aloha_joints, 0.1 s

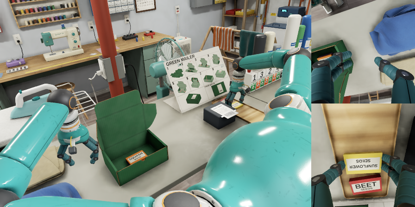R joints 85 103 -85 75 113 -69 -91, 440 -618 21, 0 3 -100, 19 98 2, 77, tips 0 -47 145, 12 47 147, -12 47 147. L joints 104 74 -58 103 96 -97 -65, 523 234 174, 10 -3 -99, 50 87 3, 50, tips 0 34 146, 12 -33 146, -12 -32 146. Torso joints 396. Base. Camera -72 392 674, 66 -56 -49, -68 -73 -9
[1.824, 1.296, -1.020, 1.805, 1.679, -1.689, -1.140, 0.39, 0.000, 0.034, 0.146, 0.012, -0.033, 0.146, -0.012, -0.032, 0.146, 1.492, 1.791, -1.484, 1.301, 1.966, -1.212, -1.584, 0.61, 0.000, -0.047, 0.145, 0.012, 0.047, 0.147, -0.012, 0.047, 0.147, 0.396, 0.000, 0.000, 0.000]

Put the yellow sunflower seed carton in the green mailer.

[1.824, 1.297, -1.020, 1.805, 1.679, -1.689, -1.139, 0.40, 0.000, 0.034, 0.146, 0.012, -0.033, 0.146, -0.012, -0.033, 0.147, 1.499, 1.799, -1.476, 1.303, 1.963, -1.228, -1.583, 0.49, 0.000, -0.038, 0.145, 0.012, 0.040, 0.147, -0.012, 0.040, 0.147, 0.396, 0.000, 0.000, 0.000]
